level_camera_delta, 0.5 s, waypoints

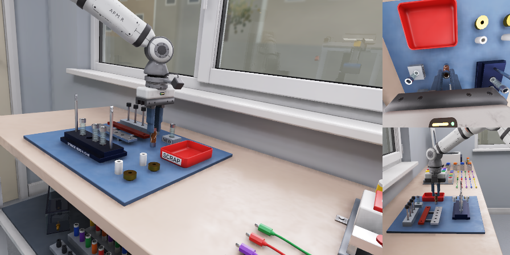R -91 206 725, 0 100 0, -62 1 -78, 17. Base. Camera 284, 3 26 97, 99 -10 0

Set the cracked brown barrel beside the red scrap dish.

R501508500500500500496 B500500500
